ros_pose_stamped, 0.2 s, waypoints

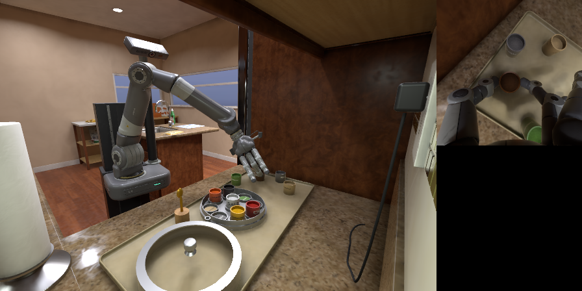R 511 443 47, 45 31 -84, 70 -70 12, 41, tips 0 -33 176, 30 125 156, 0 32 178, -30 122 160. Camera 1065 -210 371, -77 59 -24, 61 79 -1
pose: {position: {x: 0.5108, y: 0.4433, z: 0.0474}, orientation: {x: -0.878, y: -0.384, z: -0.281, w: 0.053}}
gripper: {position: 0.0412}
thumb: {thumb_x: 0.0000, thumb_y: -0.0327, thumb_z: 0.1759}
index: {index_x: 0.0303, index_y: 0.1253, index_z: 0.1562}
middle: {middle_x: 0.0000, middle_y: 0.0318, middle_z: 0.1782}
ring: {ring_x: -0.0303, ring_y: 0.1218, ring_z: 0.1596}

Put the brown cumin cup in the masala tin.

pose: {position: {x: 0.5182, y: 0.4332, z: 0.0937}, orientation: {x: -0.878, y: -0.380, z: -0.285, w: 0.054}}
gripper: {position: 0.0237}
thumb: {thumb_x: 0.0000, thumb_y: -0.0236, thumb_z: 0.1733}
index: {index_x: 0.0303, index_y: 0.1107, index_z: 0.1678}
middle: {middle_x: 0.0000, middle_y: 0.0181, middle_z: 0.1744}
ring: {ring_x: -0.0303, ring_y: 0.1097, ring_z: 0.1686}
